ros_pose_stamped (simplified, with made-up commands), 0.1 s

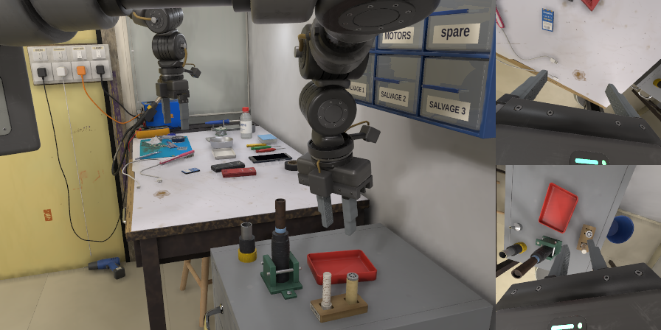R 547 -294 158, 21 4 -98, 19 -98 0, 34. L 541 344 238, 0 0 -100, 0 -100 0, 110. Base. Camera 72 -749 460, 52 80 -29, 83 -55 -3
right_pose: {position: {x: 0.5465, y: -0.2942, z: 0.1579}, orientation: {x: -0.990, y: -0.096, z: -0.107, w: 0.012}}
right_gripper: {position: 0.0345}
left_pose: {position: {x: 0.5413, y: 0.3442, z: 0.2376}, orientation: {x: 1.000, y: 0.000, z: -0.001, w: 0.000}}
left_gripper: {position: 0.1100}
base: {forward: 0.0000, left: 0.0000, turn_left: 0.000}

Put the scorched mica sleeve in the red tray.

right_pose: {position: {x: 0.5330, y: -0.2568, z: 0.1947}, orientation: {x: -0.988, y: -0.109, z: -0.104, w: 0.013}}
left_pose: {position: {x: 0.5413, y: 0.3441, z: 0.2378}, orientation: {x: 1.000, y: 0.000, z: 0.000, w: 0.000}}
